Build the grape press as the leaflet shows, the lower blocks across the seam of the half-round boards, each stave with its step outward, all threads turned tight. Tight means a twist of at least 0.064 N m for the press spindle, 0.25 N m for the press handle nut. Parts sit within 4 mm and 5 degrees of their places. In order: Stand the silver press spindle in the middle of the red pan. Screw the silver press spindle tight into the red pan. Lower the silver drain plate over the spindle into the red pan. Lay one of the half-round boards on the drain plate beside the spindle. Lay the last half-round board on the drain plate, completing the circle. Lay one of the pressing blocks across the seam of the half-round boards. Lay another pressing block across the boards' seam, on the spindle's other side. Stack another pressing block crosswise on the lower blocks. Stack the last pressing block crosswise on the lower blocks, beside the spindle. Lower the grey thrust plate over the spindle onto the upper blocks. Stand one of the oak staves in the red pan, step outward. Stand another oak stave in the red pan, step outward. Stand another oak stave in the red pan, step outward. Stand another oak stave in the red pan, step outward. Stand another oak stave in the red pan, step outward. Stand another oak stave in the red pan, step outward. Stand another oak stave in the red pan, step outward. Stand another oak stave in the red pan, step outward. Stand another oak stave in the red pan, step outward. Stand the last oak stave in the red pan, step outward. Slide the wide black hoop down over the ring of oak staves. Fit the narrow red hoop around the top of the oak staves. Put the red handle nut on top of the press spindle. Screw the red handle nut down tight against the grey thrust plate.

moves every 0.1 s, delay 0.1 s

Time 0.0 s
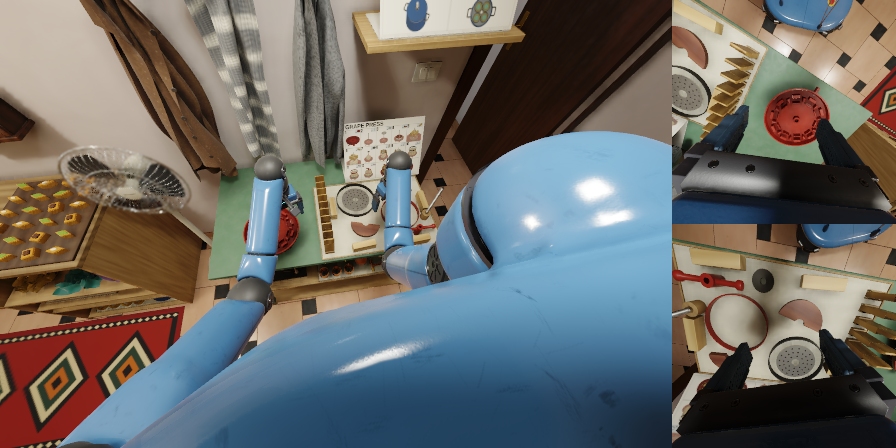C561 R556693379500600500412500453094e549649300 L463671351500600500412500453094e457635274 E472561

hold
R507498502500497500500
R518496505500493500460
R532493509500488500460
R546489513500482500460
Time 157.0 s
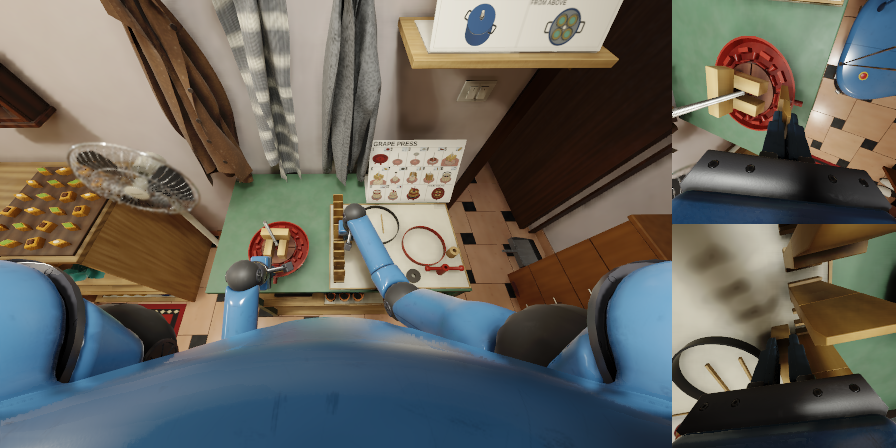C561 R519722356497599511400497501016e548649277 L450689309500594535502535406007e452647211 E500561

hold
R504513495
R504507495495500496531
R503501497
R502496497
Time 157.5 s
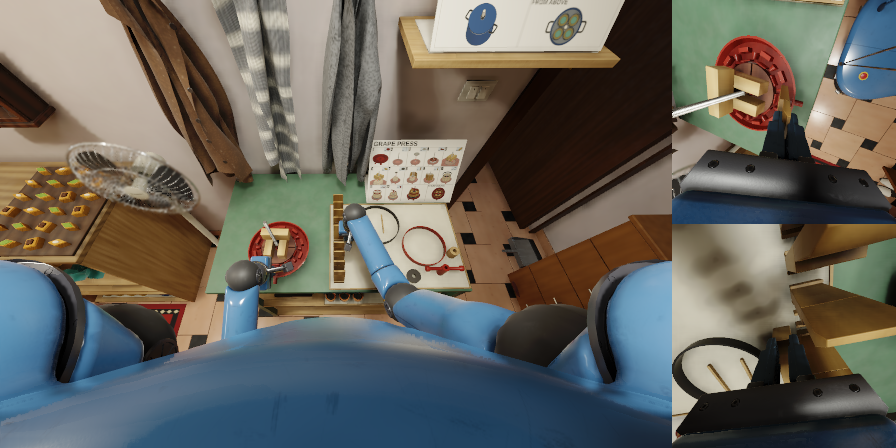C561 R520721354498600509400498501016e548649275 L450689308500594534502534406007e452647209 E500561

R501492497
R501489497
hold
R500498499
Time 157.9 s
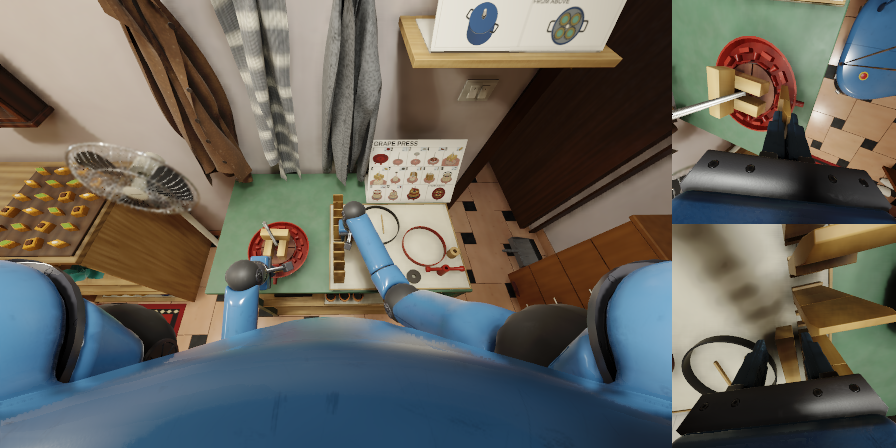C561 R520718353500600507400500501047e548649274 L450689308500594534502534406007e452647209 E500561

hold
hold
hold
hold
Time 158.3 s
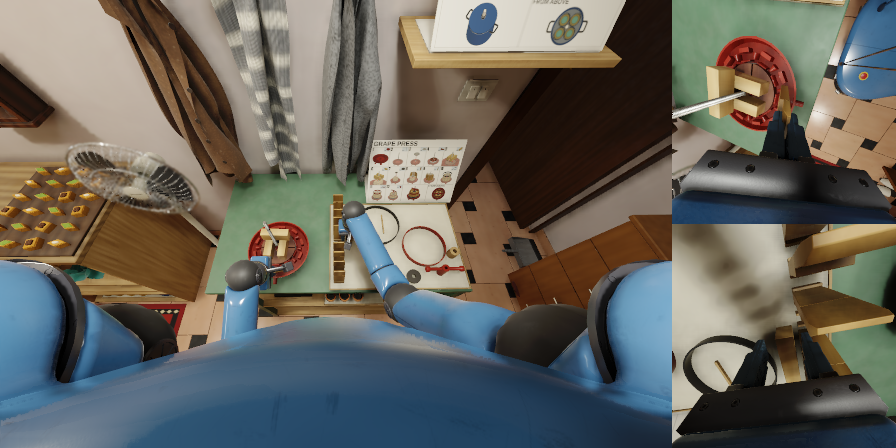C561 R520718353500600507400500501047e548649274 L450689308500594534502534406007e452647209 E500561

hold
R500509499
R500519500
R500522500
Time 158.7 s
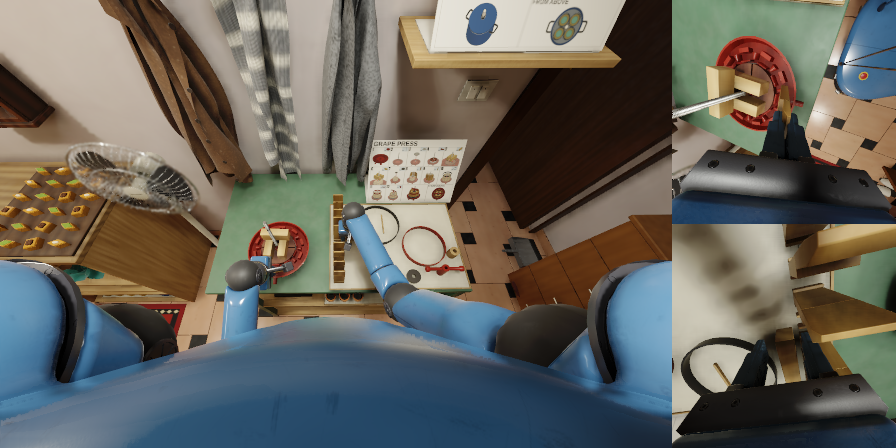C561 R520721353500600507400500501047e548649275 L450689308500594534502534406007e452647209 E500561

R500519500
R500511500
hold
hold
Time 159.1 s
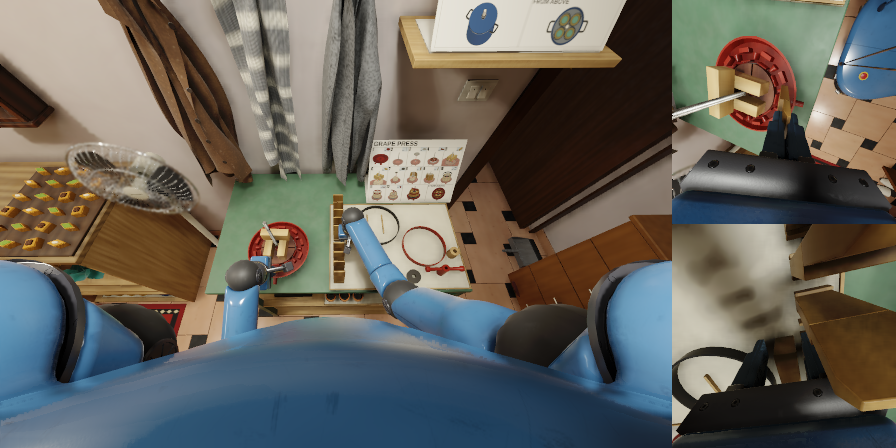C561 R520728353500600507400500501047e547648276 L450689308500594534502534406007e452647209 E500561

R500500500501500500469
R500500500
hold
hold
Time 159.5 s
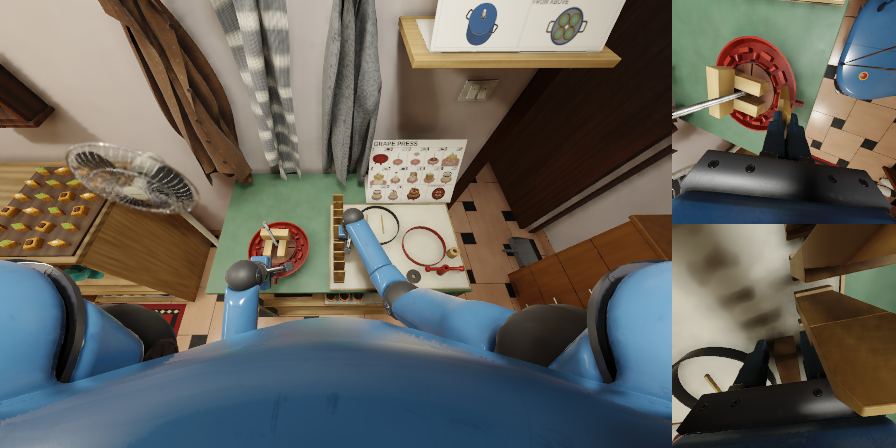C561 R520727353500600508400500501038e548649276 L450689308500594534502534406007e452647209 E500561

hold
hold
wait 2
R500489500 L491498498498500500500
R500477500 L480496497496500500500
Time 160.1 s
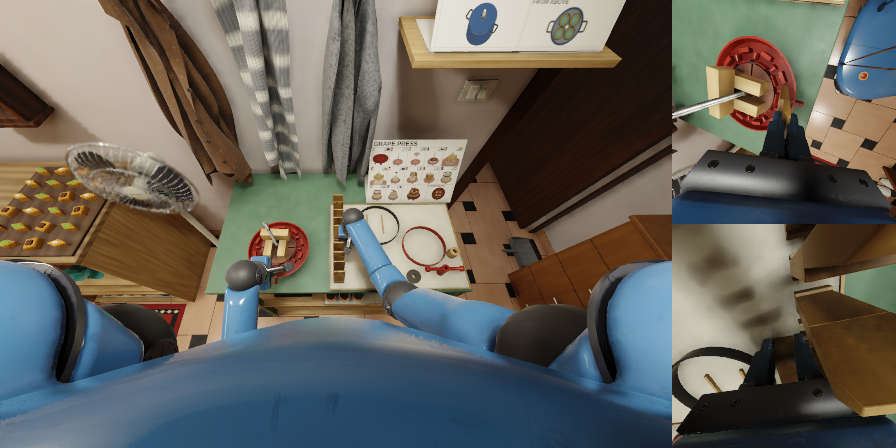C561 R520727353500600508400500501029e548649276 L450689308500594534502534406007e452647209 E500561

R503468499 L467495496491500501500
R506462497 L456496495487500502500
R507455495500500499500 L449502495485500502500
R505450493500499498500 L448510496484500501500
